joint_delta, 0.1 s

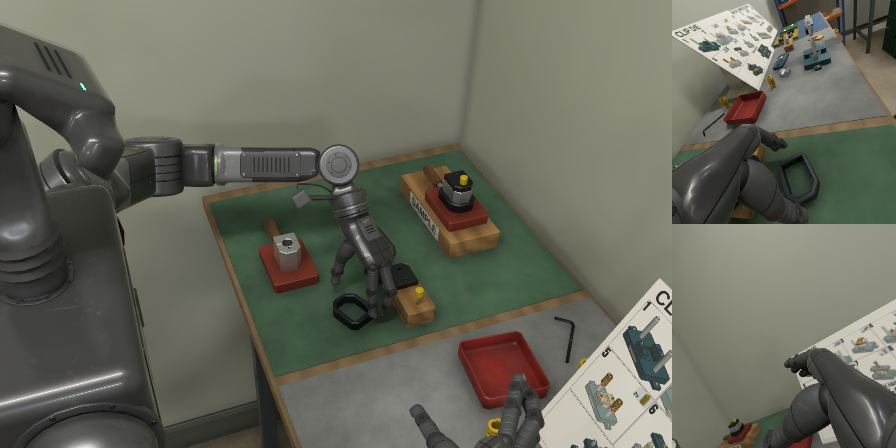R joints -7 16 6 135 -114 39 -146, 395 -123 279, 33 93 -14, 89 -27 36, 96, tips 15 -12 123, 21 106 124, 4 106 125, -13 107 122, -28 104 102. L joints 35 55 -39 87 98 -73 -48, 422 288 47, -20 -9 -98, -43 91 0, 86, tips 15 3 125, 23 -95 127, 6 -100 125, -10 -40 66, -21 -39 60. Torso joints 371. Base. Camera 86 -552 955, 26 72 -64, 94 -33 0

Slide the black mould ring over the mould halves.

L483495498494495515487498t500500500i501496498m500504500r500500500l500500500 B500500500
